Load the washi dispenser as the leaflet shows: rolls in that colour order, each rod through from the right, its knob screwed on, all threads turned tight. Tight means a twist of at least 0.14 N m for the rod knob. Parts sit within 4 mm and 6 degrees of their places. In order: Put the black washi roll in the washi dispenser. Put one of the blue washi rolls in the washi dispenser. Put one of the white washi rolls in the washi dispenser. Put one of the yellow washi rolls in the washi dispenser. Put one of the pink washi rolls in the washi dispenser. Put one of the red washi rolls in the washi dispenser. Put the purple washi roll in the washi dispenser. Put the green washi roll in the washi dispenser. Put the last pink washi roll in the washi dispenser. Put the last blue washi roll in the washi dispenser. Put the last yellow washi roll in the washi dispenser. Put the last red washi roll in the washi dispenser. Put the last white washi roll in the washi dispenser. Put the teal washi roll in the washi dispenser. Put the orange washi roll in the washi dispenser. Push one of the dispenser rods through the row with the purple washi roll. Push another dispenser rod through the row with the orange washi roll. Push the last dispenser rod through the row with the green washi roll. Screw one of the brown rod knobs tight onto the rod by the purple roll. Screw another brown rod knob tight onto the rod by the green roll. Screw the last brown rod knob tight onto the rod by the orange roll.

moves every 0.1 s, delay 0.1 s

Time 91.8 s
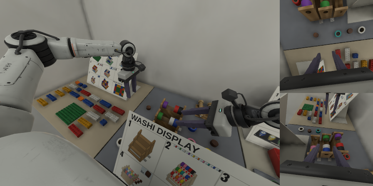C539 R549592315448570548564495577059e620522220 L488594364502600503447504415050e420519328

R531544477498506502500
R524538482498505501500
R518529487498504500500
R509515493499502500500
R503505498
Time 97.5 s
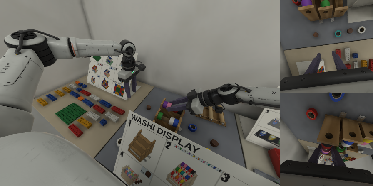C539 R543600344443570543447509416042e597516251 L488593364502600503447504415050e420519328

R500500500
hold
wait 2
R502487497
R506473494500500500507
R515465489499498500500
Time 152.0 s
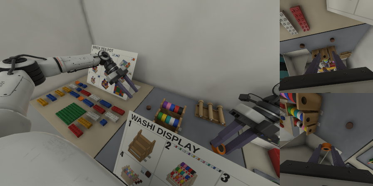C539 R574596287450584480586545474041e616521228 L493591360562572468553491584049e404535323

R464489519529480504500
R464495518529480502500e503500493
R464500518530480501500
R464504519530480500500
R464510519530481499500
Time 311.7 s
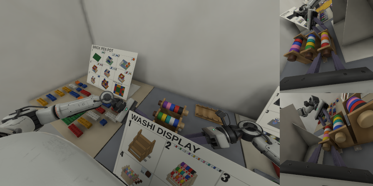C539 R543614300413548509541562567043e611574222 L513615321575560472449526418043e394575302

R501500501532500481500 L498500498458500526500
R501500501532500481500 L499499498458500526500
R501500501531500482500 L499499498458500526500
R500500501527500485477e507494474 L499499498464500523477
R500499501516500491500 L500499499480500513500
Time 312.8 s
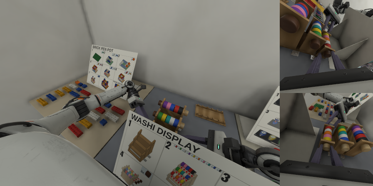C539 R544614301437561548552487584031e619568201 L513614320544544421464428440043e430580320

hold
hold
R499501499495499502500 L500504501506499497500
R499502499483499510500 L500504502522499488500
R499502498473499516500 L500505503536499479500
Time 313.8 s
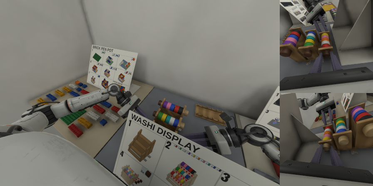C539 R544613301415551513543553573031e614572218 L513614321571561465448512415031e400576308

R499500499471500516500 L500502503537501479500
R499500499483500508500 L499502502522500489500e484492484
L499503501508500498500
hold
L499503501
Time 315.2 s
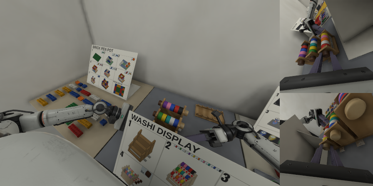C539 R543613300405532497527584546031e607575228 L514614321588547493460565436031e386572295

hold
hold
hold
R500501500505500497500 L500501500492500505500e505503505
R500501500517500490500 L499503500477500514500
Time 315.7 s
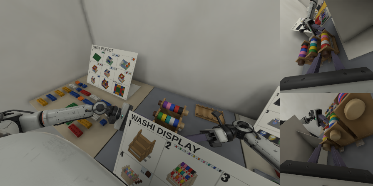C539 R543613300406533498528584547043e607575228 L514614321588548492459564435043e386572295

R501501500526500484500 L499504500465500521500
R502501501530500482500 L499502499460500524500
R501501502531500481500 L499500498459500526500
R501501501531500481500 L499500498458500526500
R501501501531500482500 L499499498458500526500
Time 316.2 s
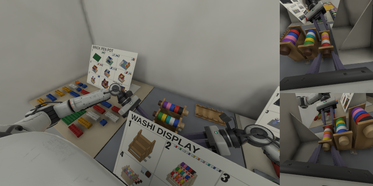C539 R544614301423559525550531581043e617570212 L513615321560560448449479417043e410578313

R501501501532500482500 L498499498458500526500
R500500500528500484477 L499499499464500523477
R499499500515500491500 L499500499480500513500
hold
R500500500500500500500
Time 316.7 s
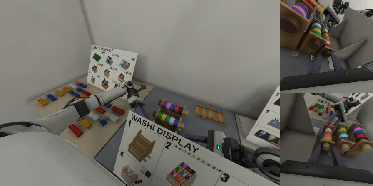C539 R544614301437561548552488584043e619569201 L513614320543542420463428442031e430580321

hold
hold
R501501500496500503500 L500503502506499497500
R501501500484500510500 L500504502522499487500
R500501499473500516500 L500504503537500478500
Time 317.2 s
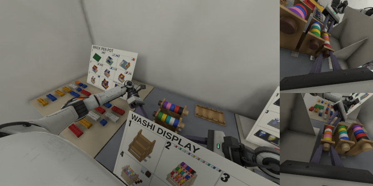C539 R544614301432560541552500585031e619570204 L513614320548549427458440432031e424580319

R499500499468500518500 L500504504543500475500
R499500499468501518500 L500504504543500475500
R499500499468501517500 L500503504543501475500e448492467
R499500499468500517500 L500503504544501475500
R499500499469500517500 L500502503543501476500
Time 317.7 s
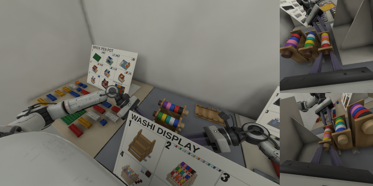C539 R544613300413548510541560569031e614572218 L514614321574560469449520416031e400576308

R499500499473501515512 L500502503538501479512
R500500499484501509500 L499502502523501488500
R500501500
R500501500499500499500
hold
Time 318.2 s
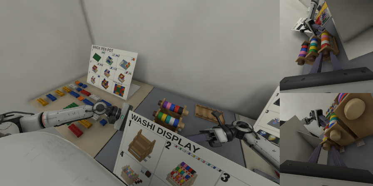C539 R543613300405531497527585546043e607576229 L514614321588546493461565435036e387573294

L500500500501500501500
R501501500503500498500 L500499499497500503500
R501501500514500492500 L500500499483500511500e513504515
R501501501524500486500 L499501500468500519500
R501501501529501482500 L499501499461500523500
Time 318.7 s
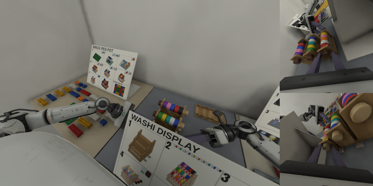C539 R543613300408540502534575557043e609575226 L514615321582554484454548425043e389573297

R501501501531501481500 L499500498459500525500
R501501501532500481500e516489468 L499499498458500526500
R501501501532500482500 L499499498458500526500
R501501501531500482500 L499499498458500526500
R500500501530500482477 L499499498460500525477
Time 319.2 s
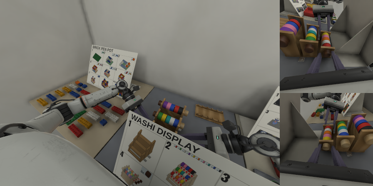C539 R544614301428560534552515584043e618569209 L513615320554556437452458423043e415579315

R500498501520500489500 L499499499475500516500
L499500500491500506500
R500500500
hold
hold
R500501500498500500500 L500503502503499499500
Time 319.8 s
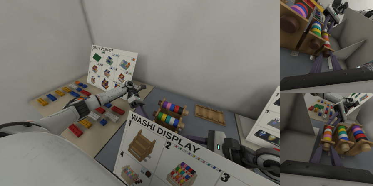C539 R544614301436560548552488584031e619568201 L513614320543542420463428441031e430580321

R500502500487500506500 L500504502518499490500
R500502499475500514500 L500504503534499480500
R499501499469500518500 L500505503541500476500
R498500499468500519500 L500504504543500475500
R498500499468500518500 L500504504543500475500
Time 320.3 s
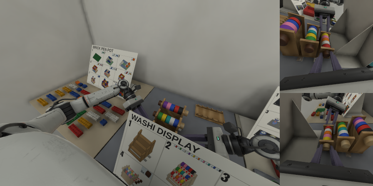C539 R544614301425559529550524583031e617570210 L513614320557558442451468419031e414579315

R498500499468501518500 L500503504543501475500
R498500499468501518500 L500503503543501476500e457489463
R499500499470500517512 L500502503541501477512
R499500500480500511500 L499502502528501486500e480492479
L499502502512500496500
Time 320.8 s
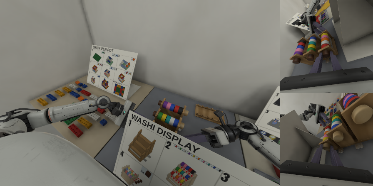C539 R543613300406535499530580552031e608575227 L514614321586550488457557429031e388573297

R500501500
hold
hold
L499500499499501501500
R500501500509500494500 L500501499487501507500
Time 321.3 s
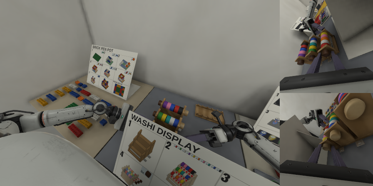C539 R543613300405532497527584546043e607575228 L513614321588547493460565436043e386572295

R500501501521500487500 L500501499471500517500e523508525
R502501501529500483500 L500500499462499523500
R502501501531500481500 L499501499459499525500
R501501501531501481500 L498500498458500526500
R501501501532501481500 L498499498458500526500
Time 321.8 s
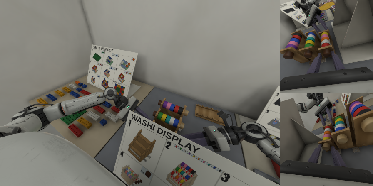C539 R543614300416552514545552573043e614572217 L513615321570561464448510415043e401577308

R501501501532500481500e511491470 L499499498458500526500
R500500501531500482477 L499499498458500525477
R500498501523500487500 L499499499470500519500
L499500499487500509500
R500500500502500499500 L499501500498500502500
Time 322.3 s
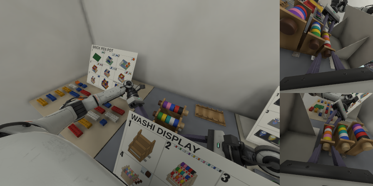C539 R544614301436561547553489584033e620568201 L513614320544544422462430439042e429580320

R499501500
R499501500491499505500 L500504501513499493500
R499502499478499513500 L500505502530499483500
R498501499470500518500 L500505503540500476500
R498500499468500519500 L500505503543500475500
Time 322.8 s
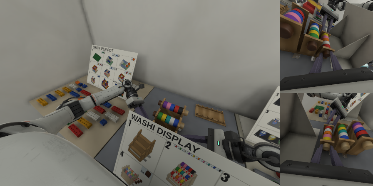C539 R544614301430561539552505585031e619568205 L513614320550552431456446428031e422579319

R498500499468500518500 L500504503544500475500
R498500499468500518500 L500504503544501475500
R499500499468500518500 L501503503543501476500
R499500499468500518500 L501503503542501476500
R499500499476501513500 L500502502533501482500
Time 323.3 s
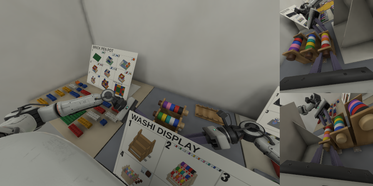C539 R544613300410543505537568563031e612573223 L514614321579557478452536420031e393573303

R499500500488501506500 L499501501516501493500
R500501500 L499502501505501500500
hold
hold
hold
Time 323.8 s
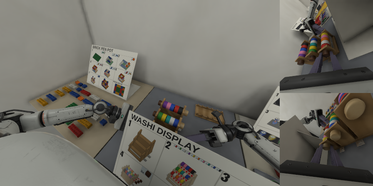C539 R543613300405532497527585546031e607575229 L514614321588547493460565435031e387572296

hold
R500501501
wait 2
L500500500500500500500
hold
R500501501
hold
R500501501500500499512 L500500500500500500512
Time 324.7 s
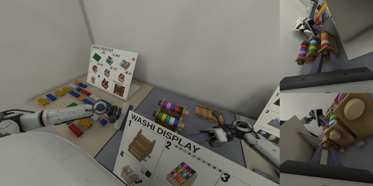C539 R543613300405532497527585546031e607575229 L514614321588547493460564435031e387571296

hold
hold
hold
hold
hold
R500500500505500497500 L500501500495501504500e505504504
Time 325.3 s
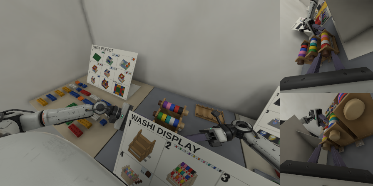C539 R543613300405532497527585546043e607575229 L514614321588547493460564434043e386571296

R500501500516500490500 L499502500480501513500
R501501501526501484500 L499502499465500521500
R502501501531501482500 L499501499459499525500
R501500501532500482500 L499501498458500526500
R501500501531500481500 L498500498458500526500
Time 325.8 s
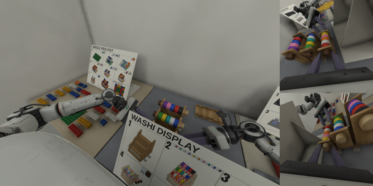C539 R543614300414550512543557570043e614572219 L513615321573561468449517416043e398575306

R501501501531500481500 L499499498458500526500
R501501501531500481500 L499499498458500526500
R500499501528500484477 L499499498464500523477
R499498500516500492500 L499500499480500513500
hold
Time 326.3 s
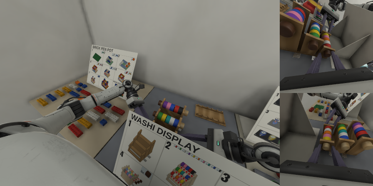C539 R544614301436561546553492585043e619568202 L513614320545546423461433437043e428580320

R500500500500500500500 L499501500
hold
hold
R500501500495500503500 L500502502506499497500
R500502500483500510500 L501503503522499487500
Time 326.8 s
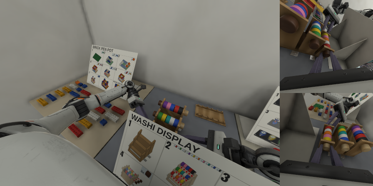C539 R544614301436560548553488584031e619568202 L513614320543543421463429440031e429580321

R500502499473500516500 L501504503537499478500
R499501499469500518500 L501504504543500475500
R499500499467500518500 L500503504543500475500
R499500499467500518500 L501502504544501474500
R499500499468500518500 L501499504544501473500e451488463
